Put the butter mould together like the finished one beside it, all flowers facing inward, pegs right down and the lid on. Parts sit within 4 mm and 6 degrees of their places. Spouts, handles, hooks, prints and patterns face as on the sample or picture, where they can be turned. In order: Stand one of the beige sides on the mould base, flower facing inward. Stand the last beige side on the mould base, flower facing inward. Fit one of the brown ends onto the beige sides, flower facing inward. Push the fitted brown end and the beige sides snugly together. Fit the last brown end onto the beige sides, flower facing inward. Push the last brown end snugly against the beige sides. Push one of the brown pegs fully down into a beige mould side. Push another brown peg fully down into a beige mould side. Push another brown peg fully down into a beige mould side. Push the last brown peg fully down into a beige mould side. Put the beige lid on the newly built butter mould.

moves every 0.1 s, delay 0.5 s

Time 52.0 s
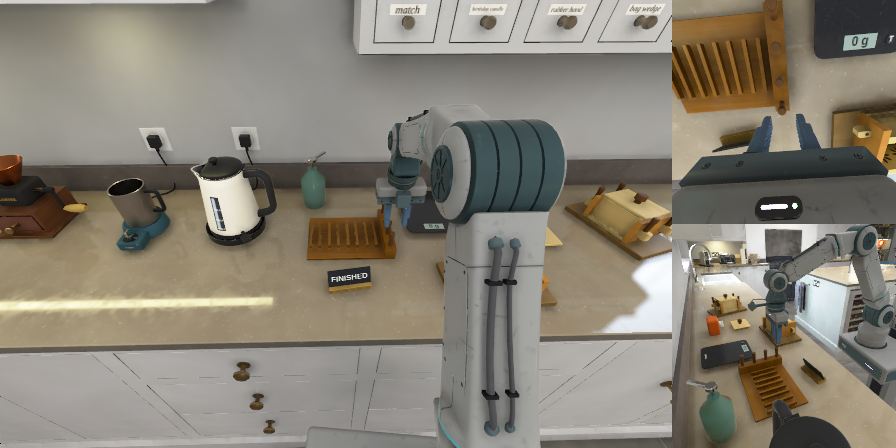C541 R539627396500600500600500501034e537539314

R501510500
R501519500
R500522500
R500519499
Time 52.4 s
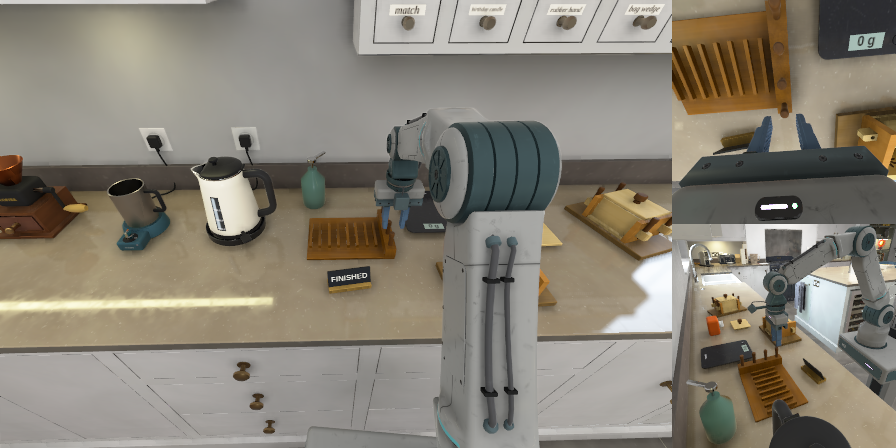C541 R539628397500600500600500501034e537539315

R500512499
hold
hold
R500499500500500500466
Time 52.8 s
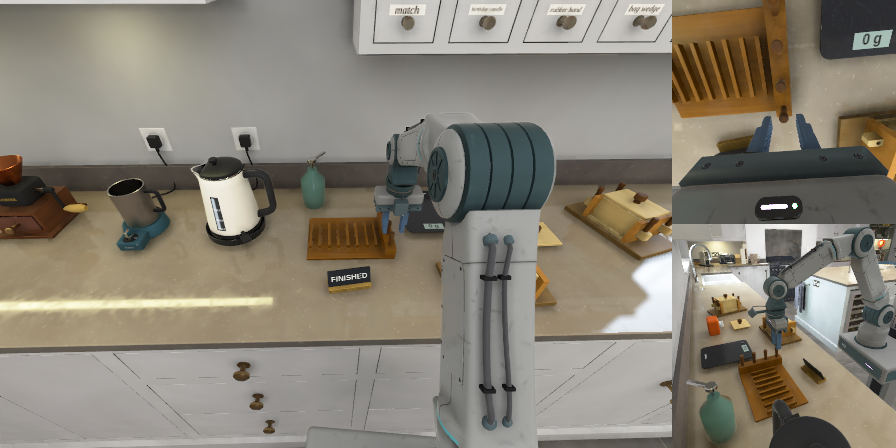C541 R539633397500600500600500501034e537540316

hold
hold
hold
hold
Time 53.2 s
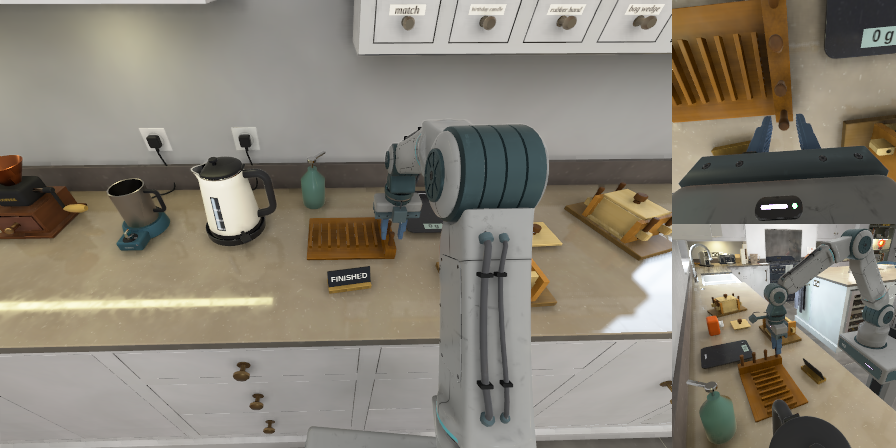C541 R539638397500600500600500501034e537541318

hold
R500490500
R501479500
R502471500
R505469499
R518467497500498500500
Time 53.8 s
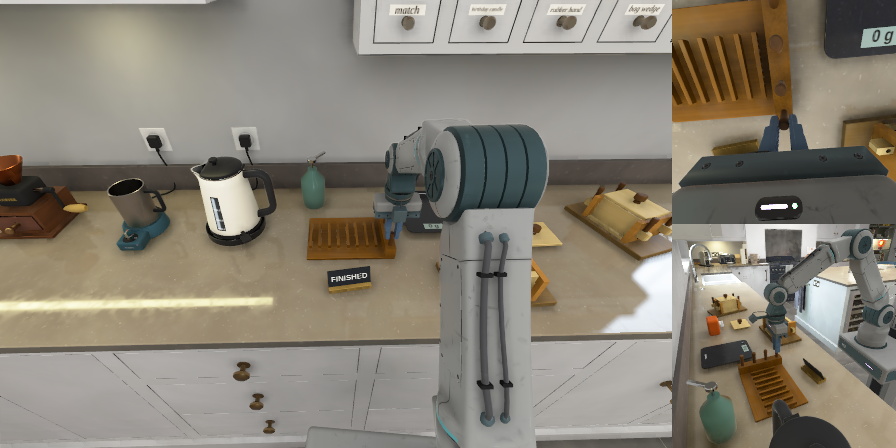C541 R539637397500600500600500501013e537541318

R533467494500496500500
R545472493500495500500
R551480491499495500500
R556487491500494500500
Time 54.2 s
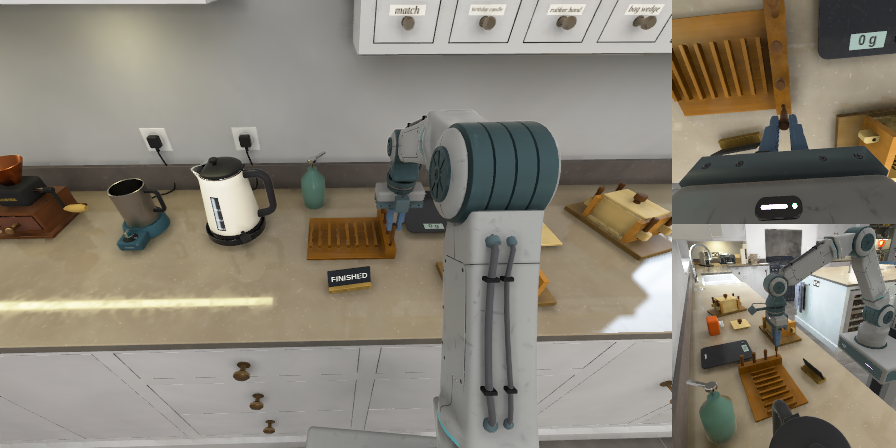C541 R539628397500600500600500501013e538539315

R559491490500494500500
R560494489500494500500
R560496489500493500500
R560497489500493500500
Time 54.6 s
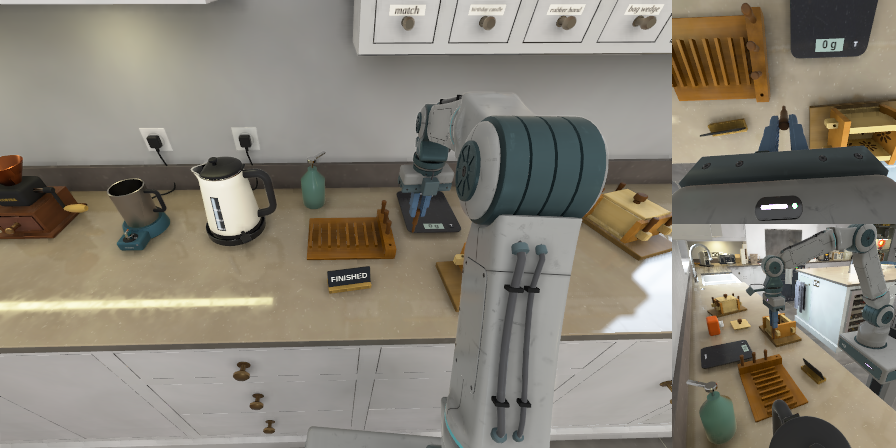C541 R555615394500600500600500507013e542536310

R560498490500494500500
R558500490500494500500
R556503490500494500500
R552510491500495499500
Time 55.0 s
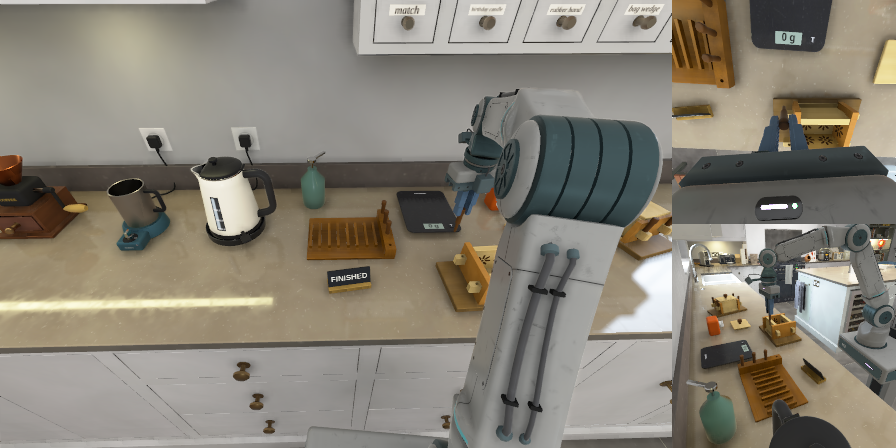C541 R580611389500600500599500517013e551536308

R544517492500495499500
R527522495
R511523498
R501514500
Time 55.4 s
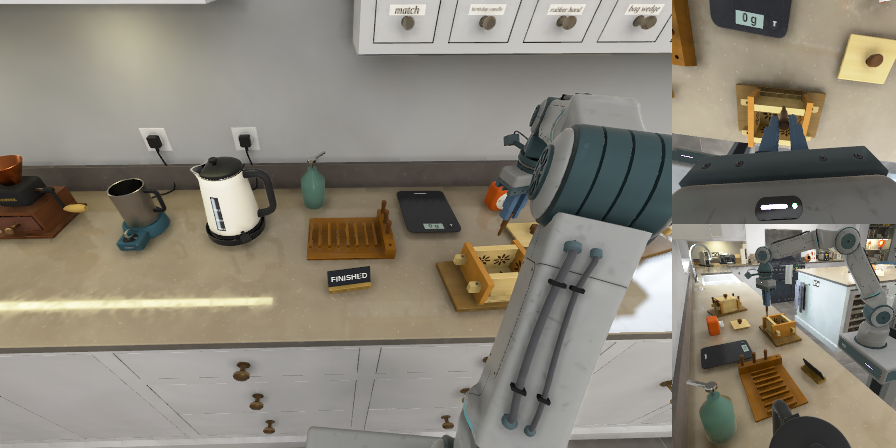C541 R606611384499600500596501527013e561538309

R499505500
hold
hold
R498502500
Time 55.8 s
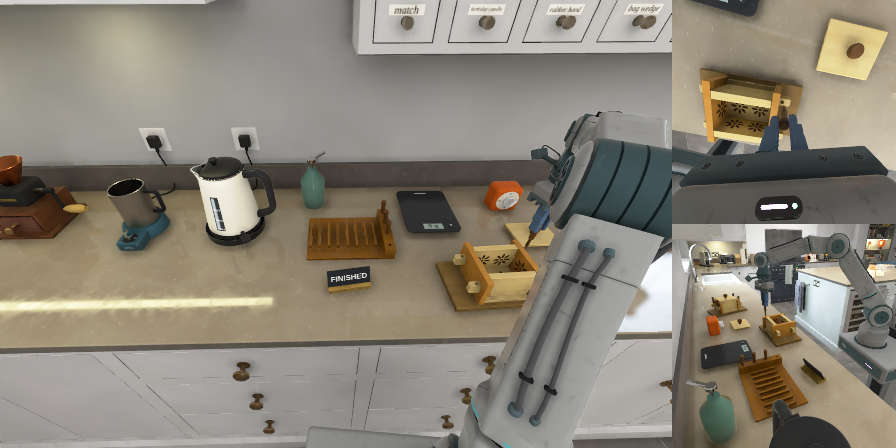C541 R622619381500600500595500532013e570543312

R496504500
R496508500
R498510500
R500507500
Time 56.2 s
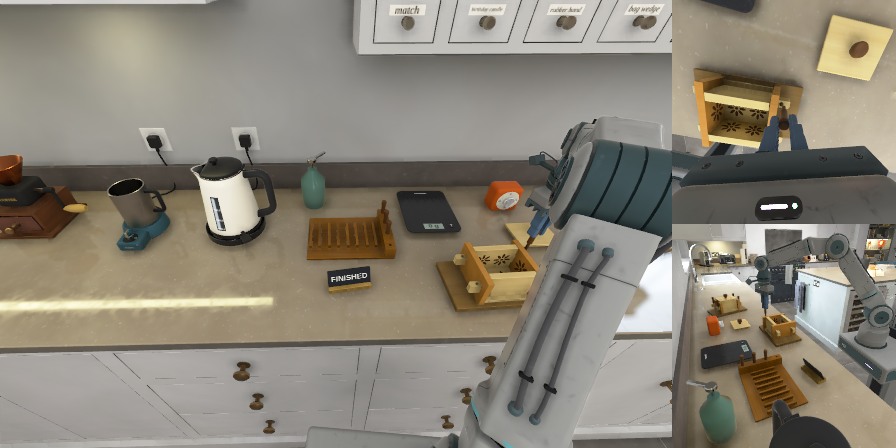C541 R622621381500600500595500532013e571544312

hold
hold
R500506500
R499511500
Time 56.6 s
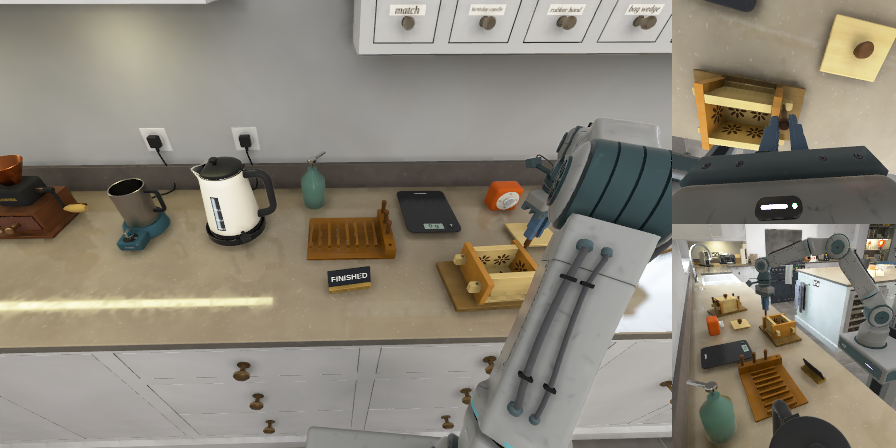C541 R620624381500600500595500532013e571544312

R499514500
R499514500
R499514500
R499513500
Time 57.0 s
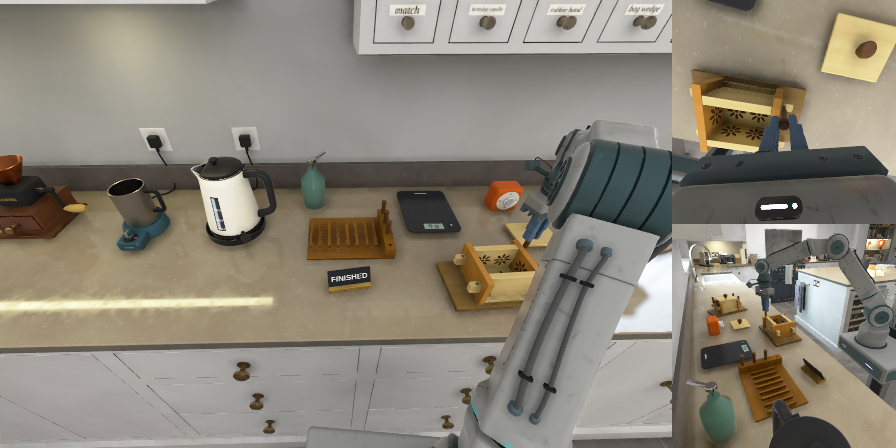C541 R621625381500600500595500532013e571544313

R499509500
hold
hold
R499504500
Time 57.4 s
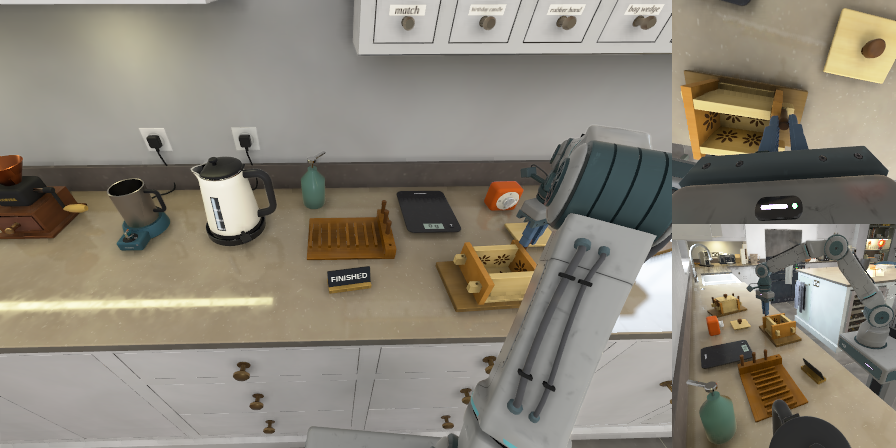C541 R620630381500600500595500532013e571545313

R500501500500500500515
R500500500
hold
hold
R501497500
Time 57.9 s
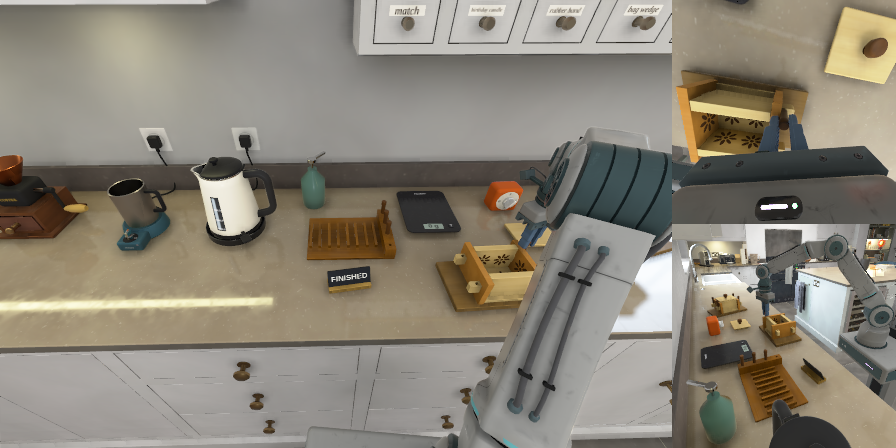C541 R621631381500600501595499532013e571545314

R500487500
R497476501
R482473506
R466476512500500500505
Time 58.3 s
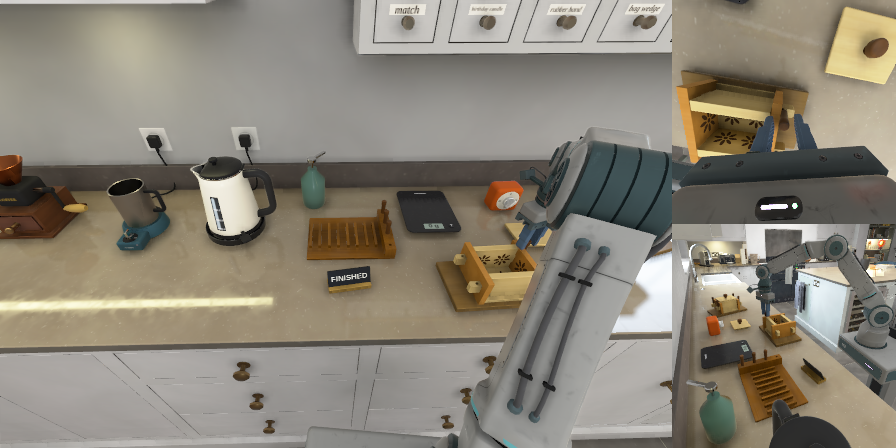C541 R620631381500600501595499532028e571545313

R454483516
R448491516500501500500
R446497517
R445500518499501501500
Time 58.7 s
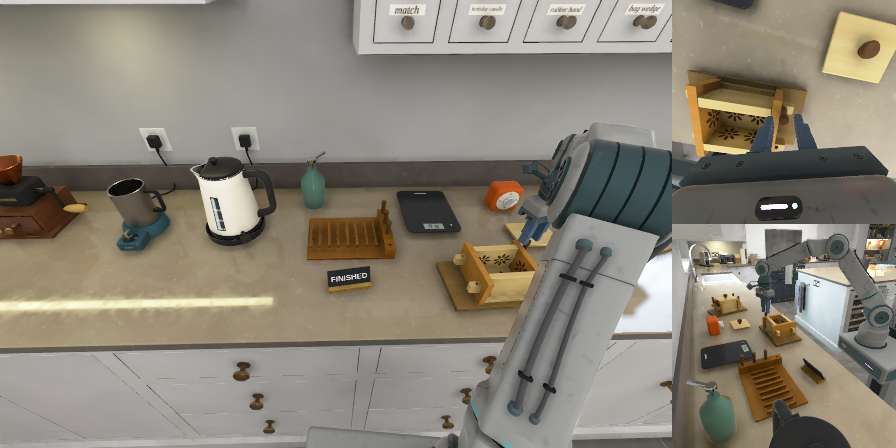C541 R620625381500600501595499532028e570544312

R444501519
R443502519500501500500
R443502518
R444503518500501500500
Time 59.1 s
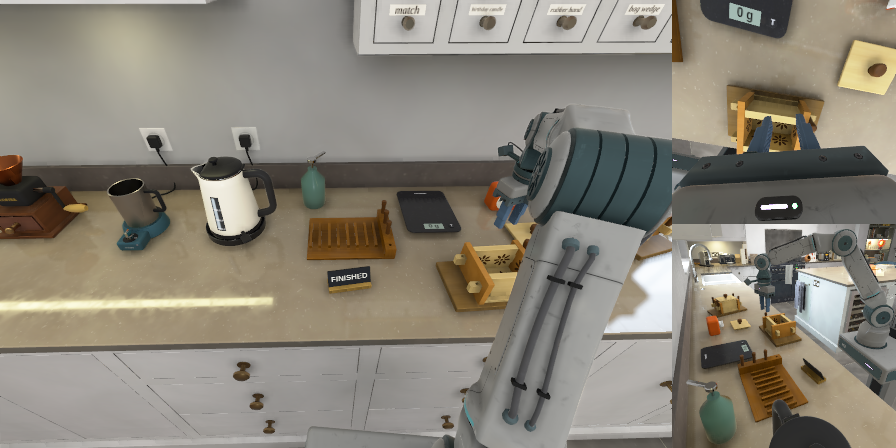C541 R602618387501600501595499531033e562540311

R446505518
R448508517500501501500
R451510516
R456514514500501500500
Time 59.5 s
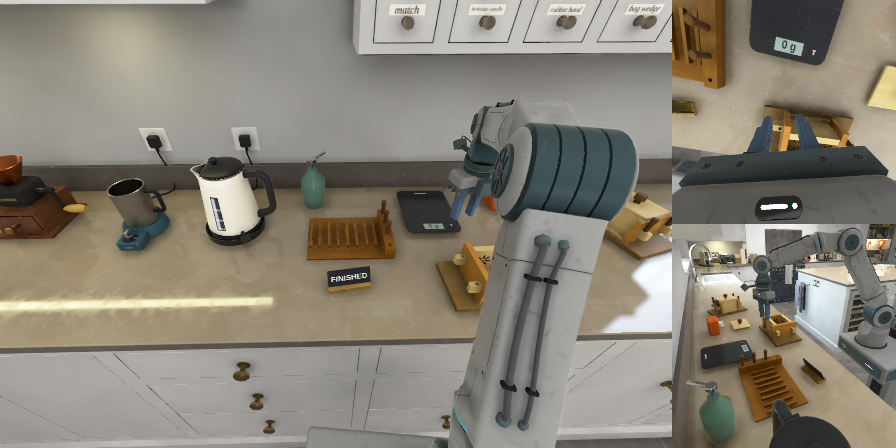C541 R574618397500600500596499529033e551540315

R468517511
R481518506
R492512502
hold
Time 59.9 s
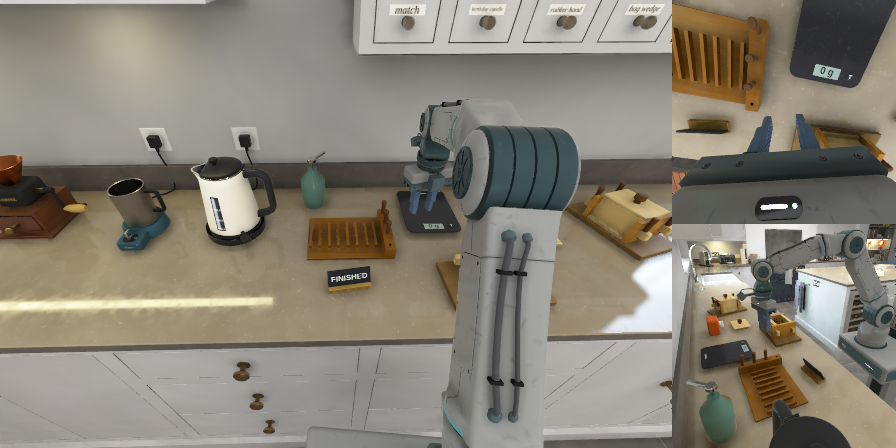C541 R554620404500600500596500528033e544542319

hold
hold
R501509500
R501519499
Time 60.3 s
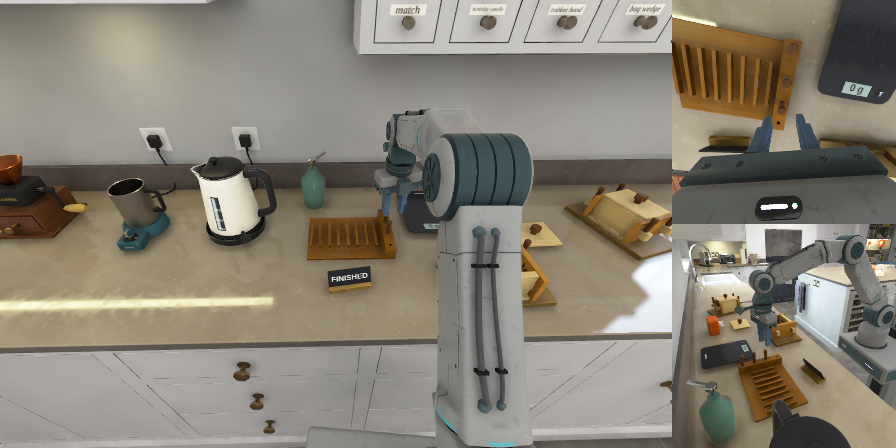C541 R539628409500600500596500527033e539547324

R501522499
R500519500
R500512500
hold
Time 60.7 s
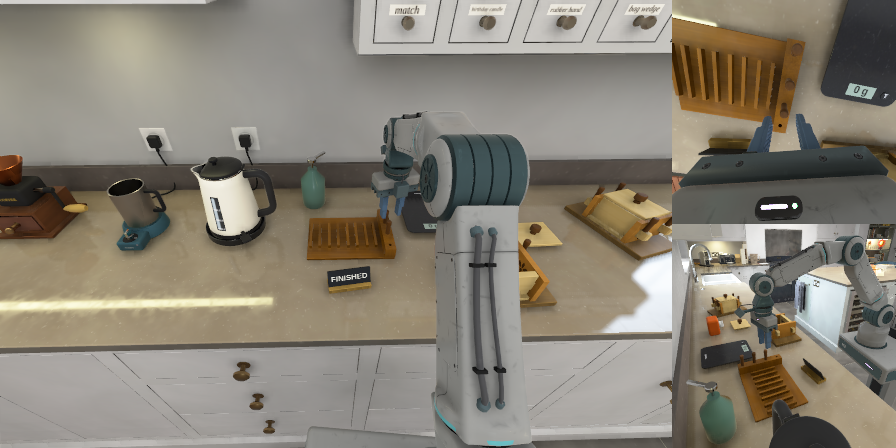C541 R539628409500600500596500527033e539547324

hold
R500499500500500500466
hold
hold
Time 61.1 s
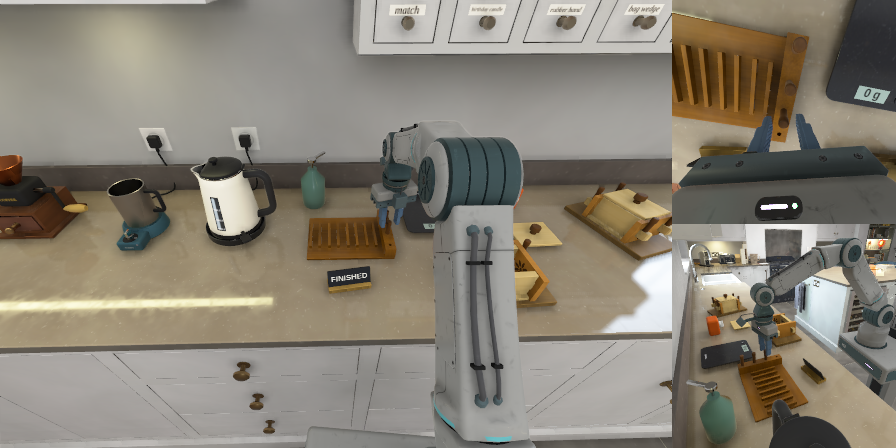C541 R539637409500600500596500527033e539548326

hold
hold
hold
R500489500
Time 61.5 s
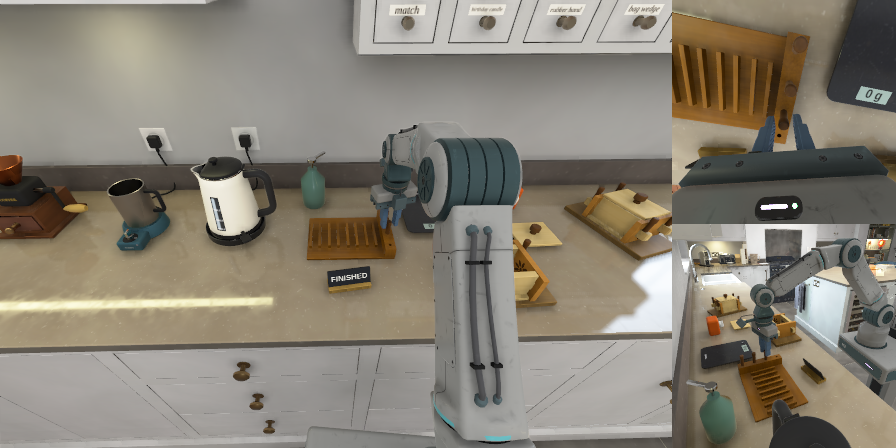C541 R539637409500600500596500527013e539549327

R500478500
R501472499
R505470497
R517468491
R530467483
R540473477
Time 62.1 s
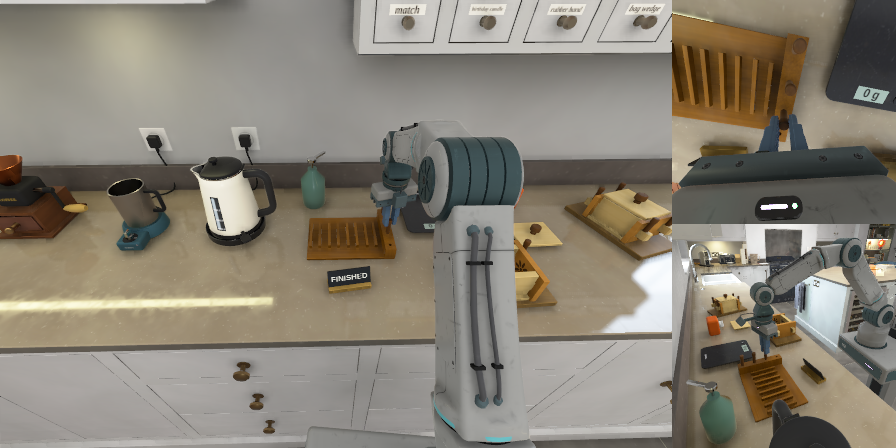C541 R539634409500600500596500527013e539548326

R545480474500499500500
R549487472
R551490471499499500500
R553493471
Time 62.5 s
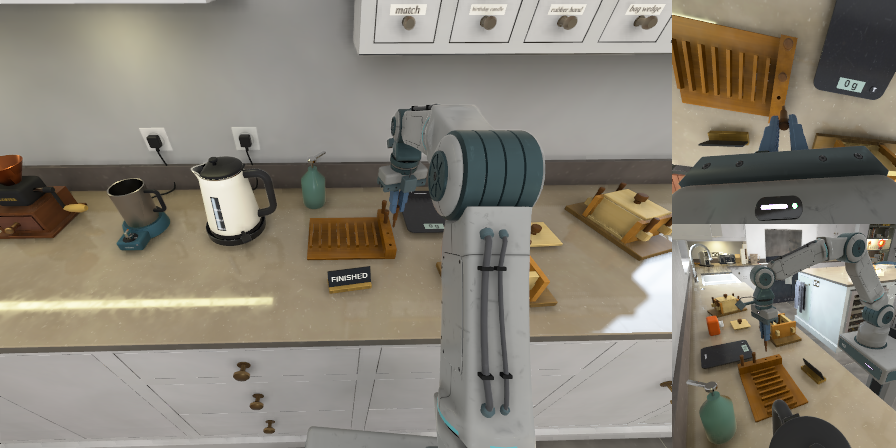C541 R544621406500600500596500527013e540544321

R553495470500499500500
R553496469500499500500
R554496469
R553498470500499500500
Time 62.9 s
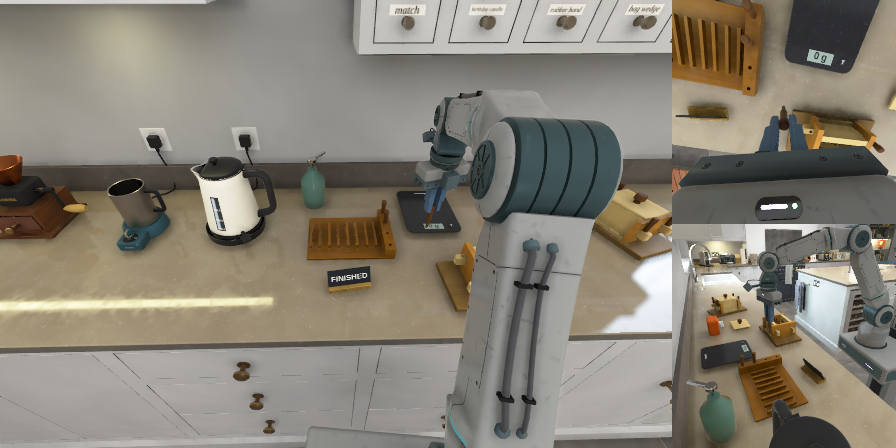C541 R566612392500600500596500529013e548536309

R551499471
R550501472
R548504473
R545510474500499500500
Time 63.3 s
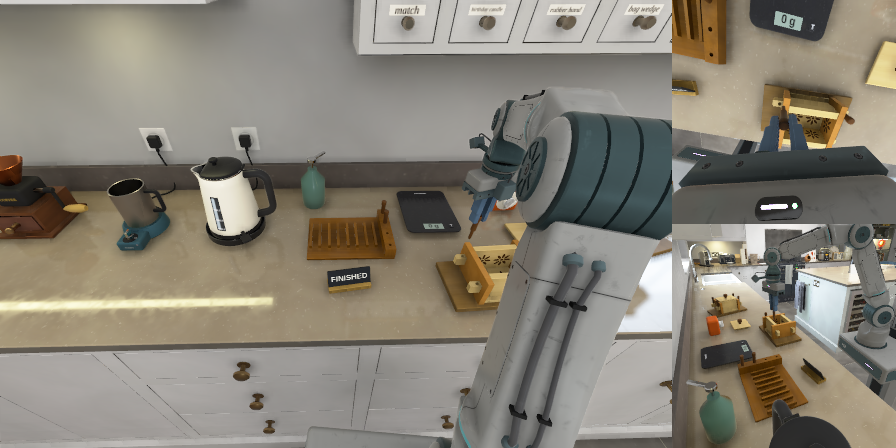C541 R590611379500600500595500530013e555533301

R540516477
R525521486
R509523495
R501515499499500499500
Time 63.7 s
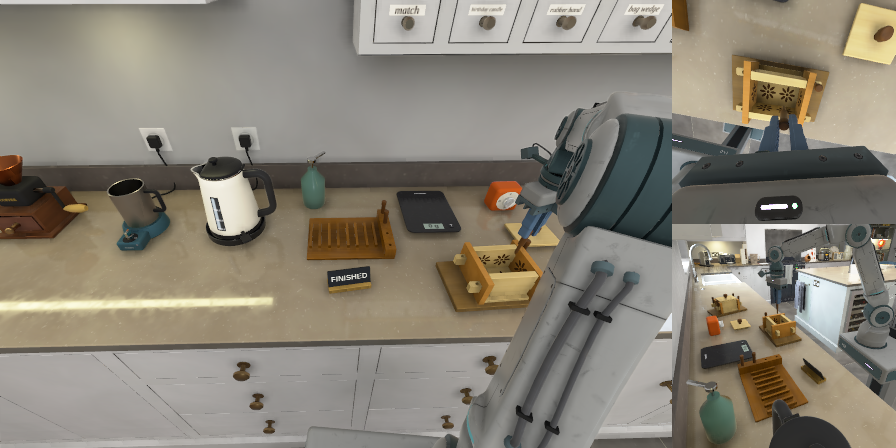C541 R609611367499600501595500531013e559532298

hold
hold
hold
R498502500
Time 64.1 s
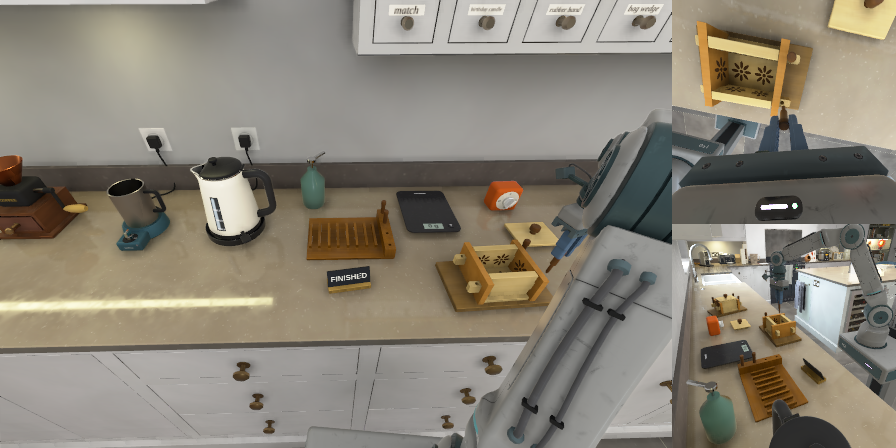C541 R622618359499600501595501532013e566534298

R496506500
R497509500
R499510499
R500506500
hold
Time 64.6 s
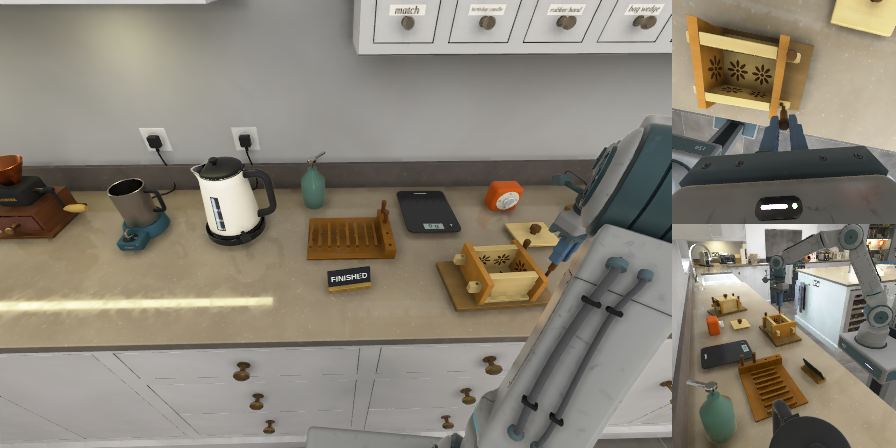C541 R623621359500600500595500532013e567535299

R500501500
hold
R500502500
R500506500
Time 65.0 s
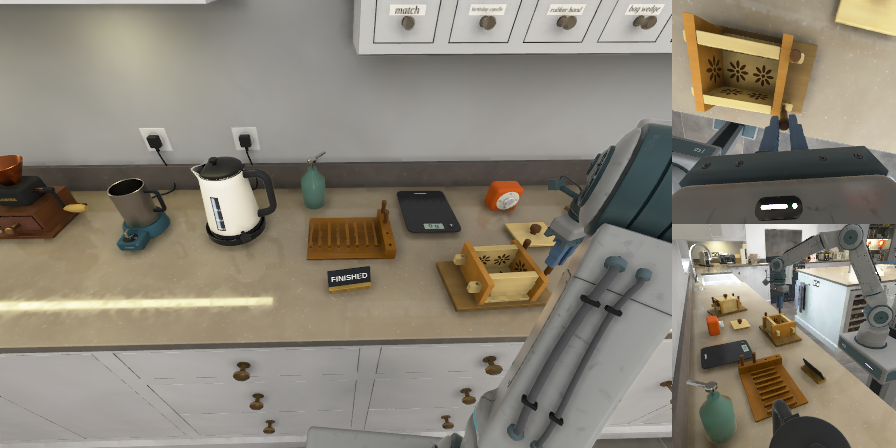C541 R622624359500600500595500532013e567535299

R499511500
R499514500
R499514500
R498514500
R498514500
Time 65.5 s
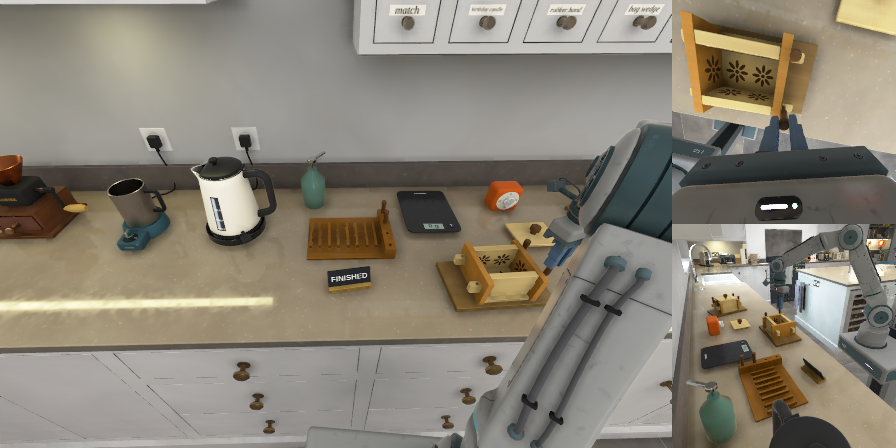C541 R622625359500600500595500532013e567535299

hold
R498508500
hold
hold
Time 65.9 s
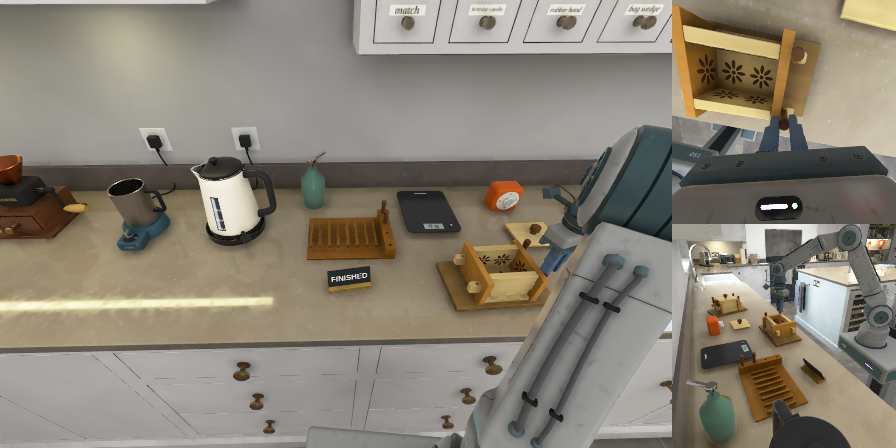C541 R622630359500600500595500532013e567536300

R499504500
R500501500500500500515
R500500500
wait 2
R500497500
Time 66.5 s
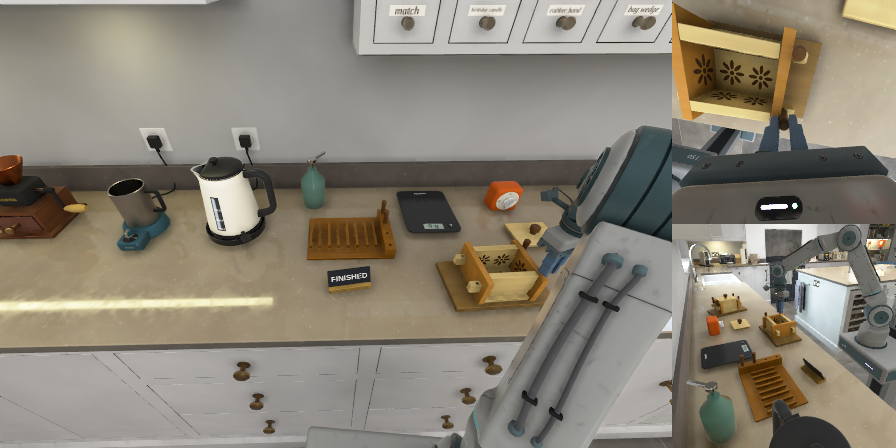C541 R622631360501600500595499532013e568536301

R500486500
R497475502
R484474512
R469478524500500500506
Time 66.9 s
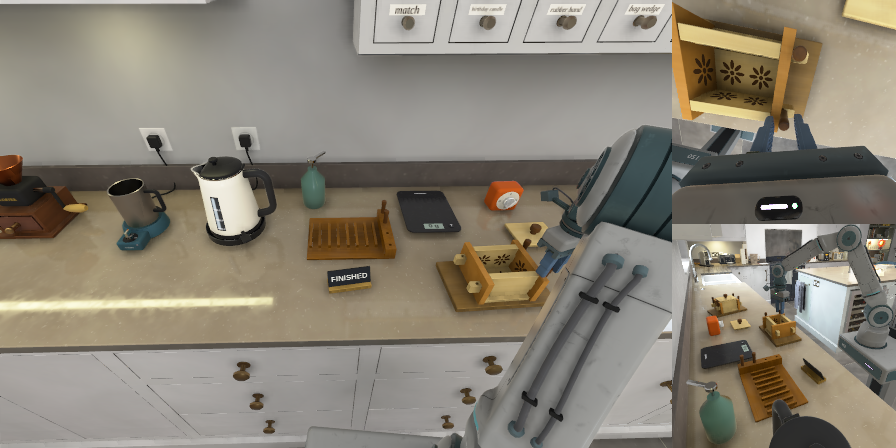C541 R621631359501600500595499532028e567536300

R458485531
R454491532500501500500
R453496533
R452499535500501501500
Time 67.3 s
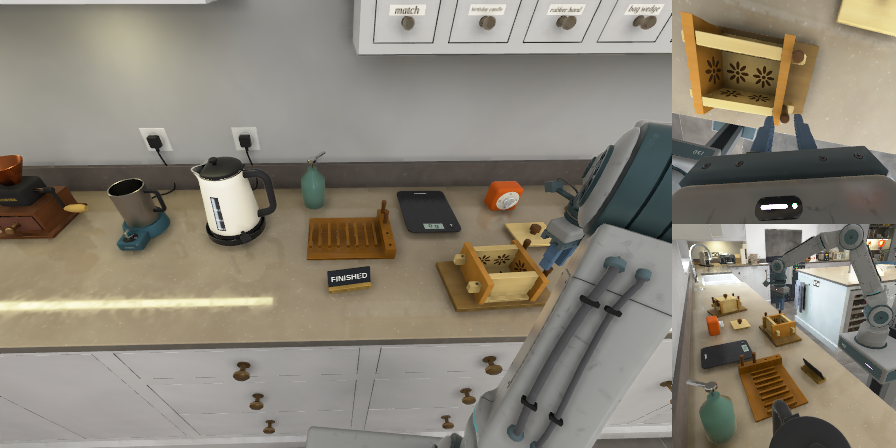C541 R620624360501600500595499531028e566535299

R451500536
R451501536500501500500
R450502536
R450503536
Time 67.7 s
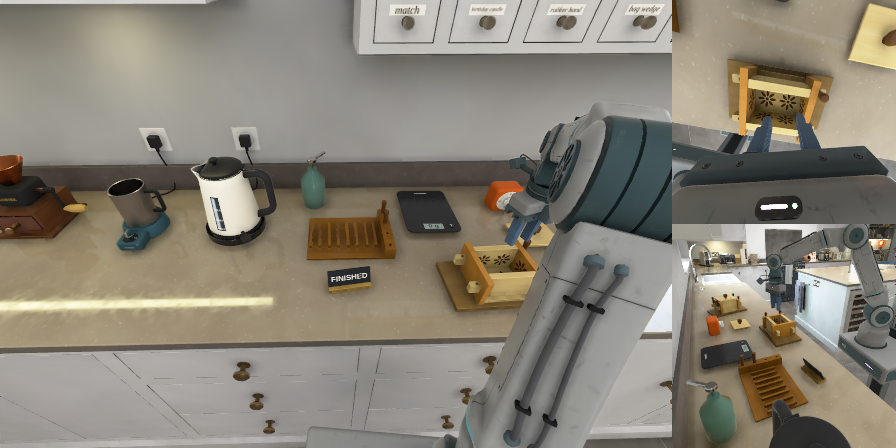C541 R602618373501600500595499531034e560534301

R451503536500501500500
R452504535
R452505534
R454507532501501501500
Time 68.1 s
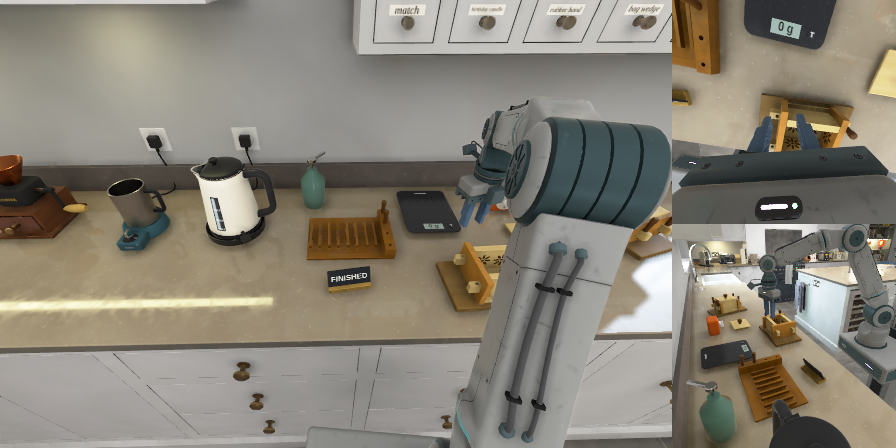C541 R578618391500600500596500529034e552537311

R457510531
R461514528
R471517521500500500500
R482518513
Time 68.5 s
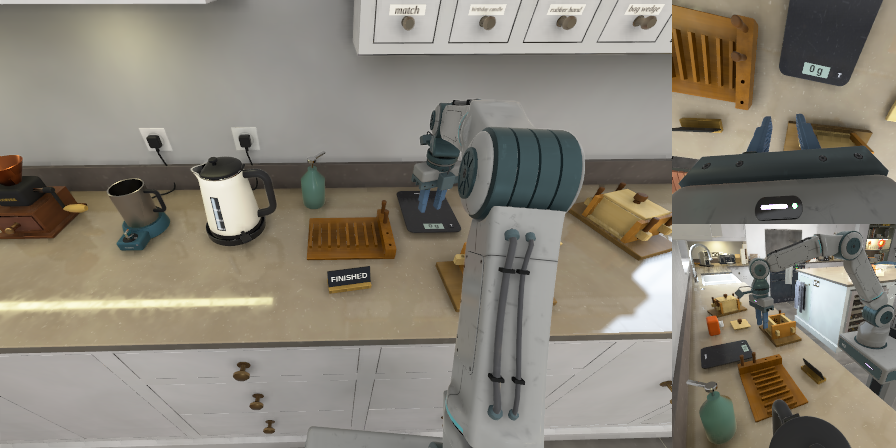C541 R560619405501600500596499528034e548543319

R493511506
hold
hold
hold
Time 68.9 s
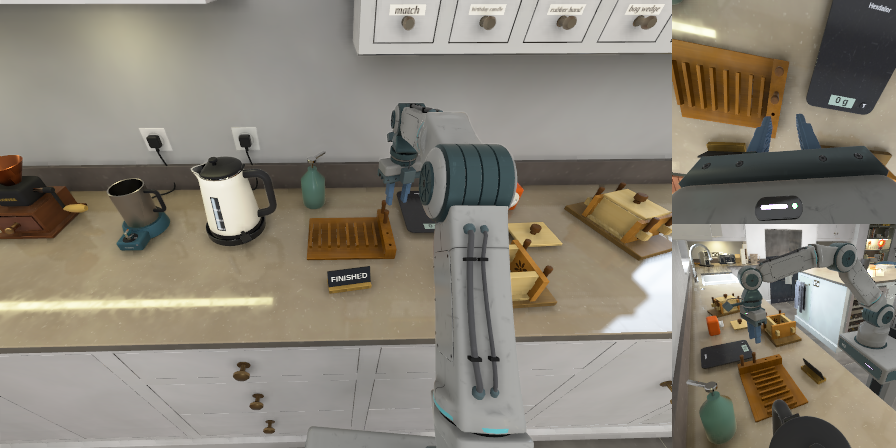C541 R542624418500600500596500528034e541552330

R500500500
R500506500
R500515500
R500521500
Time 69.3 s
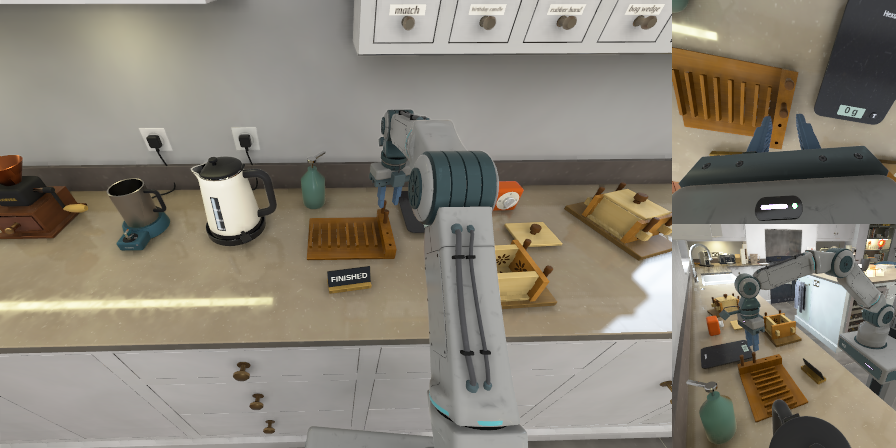C541 R539628421500600500596500527034e539557334

R500521500e496504503
R500515500
R500507500
hold
hold
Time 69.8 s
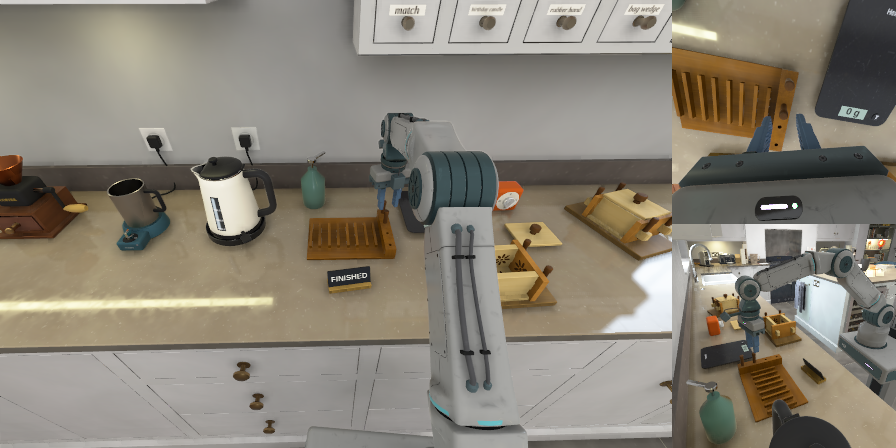C541 R539631421500600500596500527034e539557334

R500500500500500500466
hold
hold
hold
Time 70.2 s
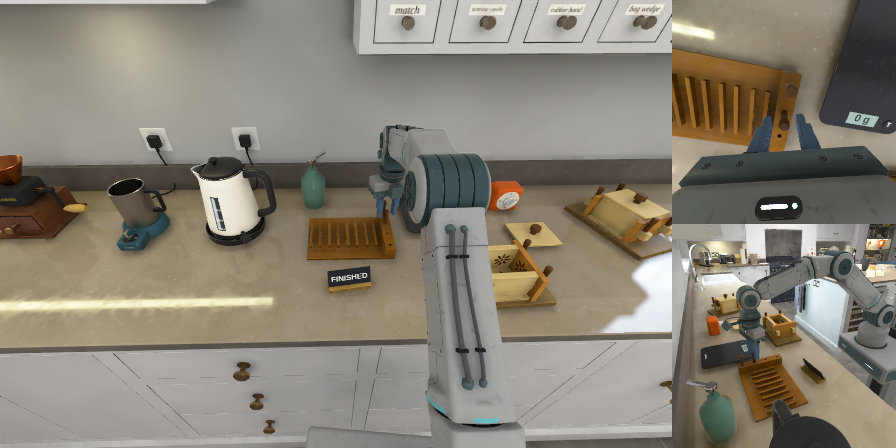C541 R539638421500600500596500528034e538558335

hold
hold
R500489500
R500478499
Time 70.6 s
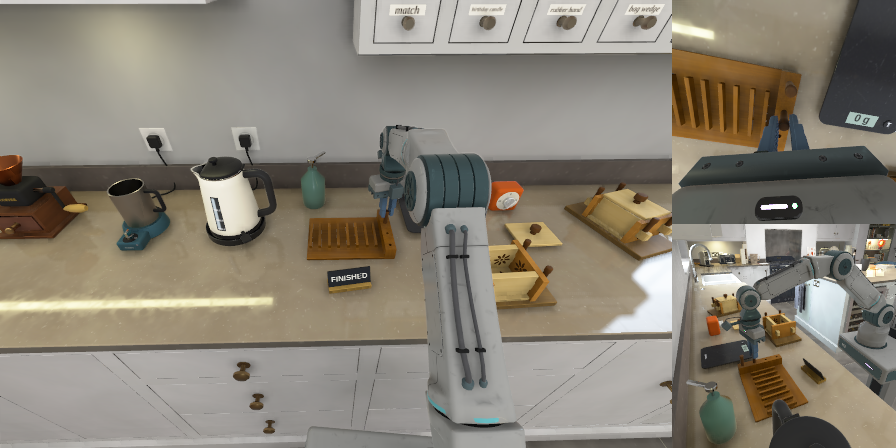C541 R539638421500600500596500528013e538558336

R501470499500501500500
R504467497
R513464489500504500500
R523463478500507500500
R532469468500510500500
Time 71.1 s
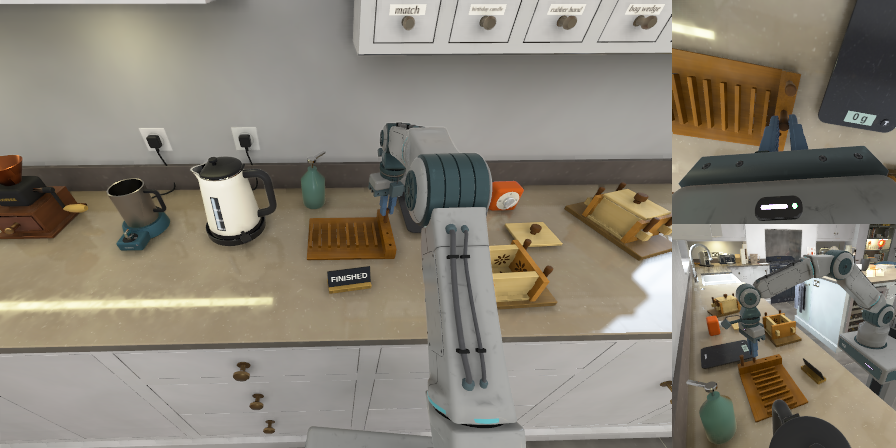C541 R539634421500600500596500528013e538558335

R539479462499513500500
R543487458499514500500
R545491457500514500500
R544495456500514500500
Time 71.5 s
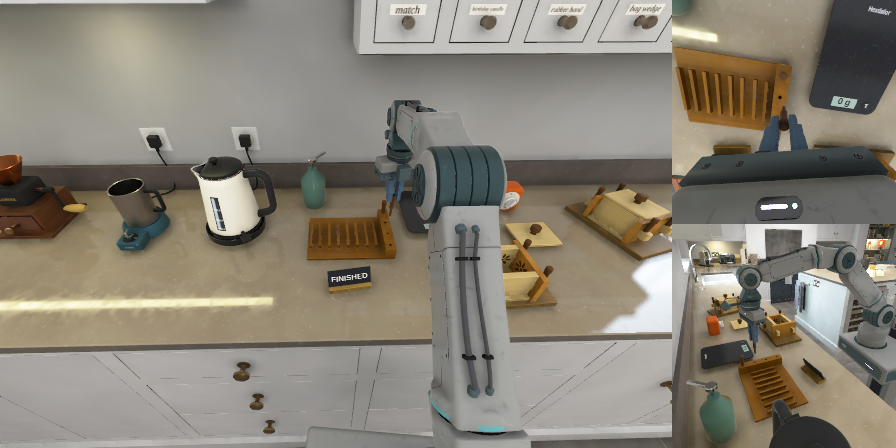C541 R544618416500600501598500522013e540550328

R543500458500513500500
R540508462499512500500
R534516467499511500500
R520523480500507500500
